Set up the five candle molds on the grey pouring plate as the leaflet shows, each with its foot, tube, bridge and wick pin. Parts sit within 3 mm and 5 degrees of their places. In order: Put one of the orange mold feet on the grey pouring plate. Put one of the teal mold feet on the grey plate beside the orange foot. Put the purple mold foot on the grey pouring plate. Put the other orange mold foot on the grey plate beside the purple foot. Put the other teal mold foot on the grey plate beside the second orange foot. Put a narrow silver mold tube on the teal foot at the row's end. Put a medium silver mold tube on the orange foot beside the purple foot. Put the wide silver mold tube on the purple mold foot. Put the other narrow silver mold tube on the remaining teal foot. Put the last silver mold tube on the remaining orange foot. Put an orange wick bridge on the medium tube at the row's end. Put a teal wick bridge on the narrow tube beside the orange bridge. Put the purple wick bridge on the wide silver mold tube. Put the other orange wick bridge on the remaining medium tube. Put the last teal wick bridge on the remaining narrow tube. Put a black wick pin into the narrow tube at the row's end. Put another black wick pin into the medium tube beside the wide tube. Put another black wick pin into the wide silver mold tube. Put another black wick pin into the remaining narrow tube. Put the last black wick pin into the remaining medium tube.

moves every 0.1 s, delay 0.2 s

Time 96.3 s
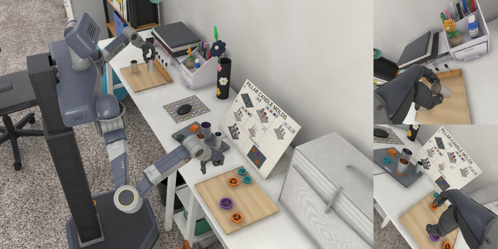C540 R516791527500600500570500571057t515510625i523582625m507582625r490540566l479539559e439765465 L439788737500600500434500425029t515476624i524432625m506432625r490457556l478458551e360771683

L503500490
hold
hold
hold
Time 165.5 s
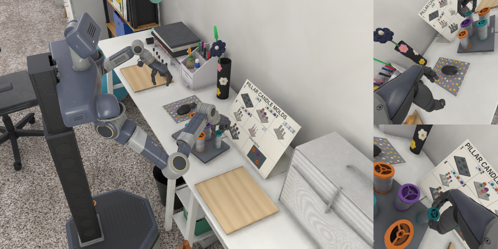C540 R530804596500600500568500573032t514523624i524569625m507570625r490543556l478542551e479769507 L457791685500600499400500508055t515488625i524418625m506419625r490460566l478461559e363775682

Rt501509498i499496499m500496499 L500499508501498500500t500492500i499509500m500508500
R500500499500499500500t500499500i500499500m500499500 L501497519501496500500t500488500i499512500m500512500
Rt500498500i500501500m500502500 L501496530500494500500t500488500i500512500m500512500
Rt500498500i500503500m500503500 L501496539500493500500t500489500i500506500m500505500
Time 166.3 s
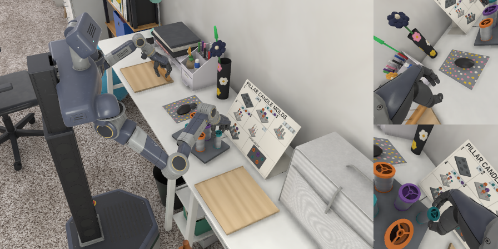C540 R530804596500600500567500575042t514518624i524574625m507575626r490543557l478542551e480769507 L459789709499600499400499493024t515473625i524434626m506434625r490460566l478461559e366769687

R501475486503499503500r500499503l501498506 L502494548501490500500e512485511
R504474472504499505500r500500502 L502494547501490500500t500501500e513484511
R506477460505499506500r500500502l500500503 L502494547501491500500e515483511
R506480452505499506500l500500502 L502494547501491499500
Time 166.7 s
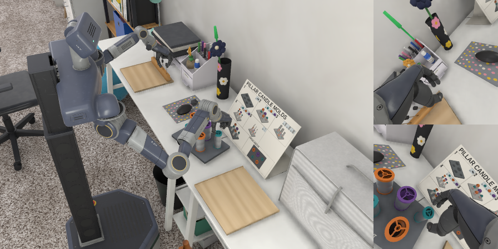C540 R530794590496600503566500575048t515515624i524578625m507579626r490541562l479540557e480765502 L460787731499600499402499478022t515472625i524435626m506434625r490460566l478461559e371762692

R506482450505499506500t500501500r500500502 L502497543501491499500
R506483451506499506500r500500502 L502501537501491500500
R506484454505499506500e490495480 L501507524501493500500
R505486458504499506500r500499501e494492484 L500511510501496500500
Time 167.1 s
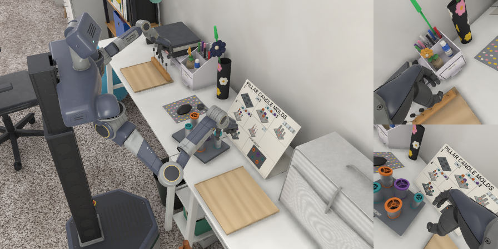C540 R533787572488599510565500576048t515515624i524578625m507579626r490541564l478540559e475765493 L461786748500600499406500467022t515472624i524435626m506434625r490460566l478461559e377757695

R504489468503499504500r500499501e496494490 L499509502501498500500
R502493479502499503500
R501496490
hold
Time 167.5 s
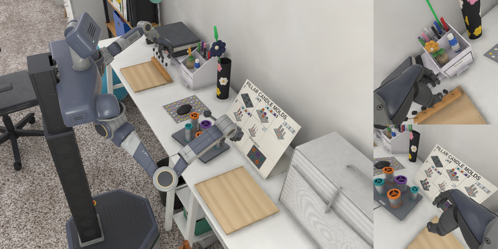C540 R535781555481597516564500577048t515515624i524578625m507579625r490540566l478540559e471763486 L461789753500600500408500461022t515472624i524435626m506434625r490460566l478461559e380756695

hold
hold
hold
hold
L500498498
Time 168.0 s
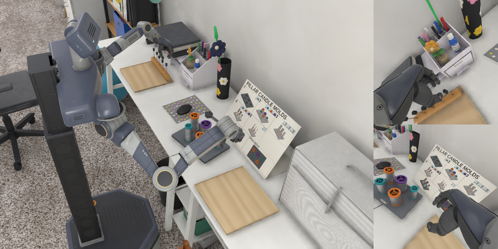C540 R535781555480597516564500577048t515515624i524578625m507579625r490540566l478540559e471763485 L461789753500600500408500461022t515472624i524435626m506434625r490460566l478461559e380756695

hold
hold
L499499499
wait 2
L499508499
L499517500
